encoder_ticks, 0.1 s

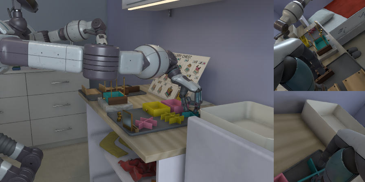R joints 121 28 -92 78 47 -91 99, 944 -163 43, 4 -4 -100, 68 -73 5, 12, tips 21 35 154, 23 81 155, 9 54 93. L joints 120 91 -72 114 127 -77 -54, 541 419 221, 1 -5 -100, -22 97 -5, 23, tips 22 -36 153, 34 -79 154, 9 -80 154. Torso joints 290. Base. Camera 529 -1208 388, 15 96 -23, 99 -15 0
3421,2364,1006,2938,2582,1011,3173,12,21,35,154,23,81,155,9,54,93,3418,3082,1229,3347,3498,1171,1439,23,22,-36,153,34,-79,154,9,-80,154,290,0,0,2048

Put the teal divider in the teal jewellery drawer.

3416,2363,1006,2937,2578,1014,3174,12,21,35,154,23,81,155,8,54,93,3418,3082,1229,3348,3498,1171,1439,23,21,-36,153,34,-79,154,9,-79,154,290,0,0,2048
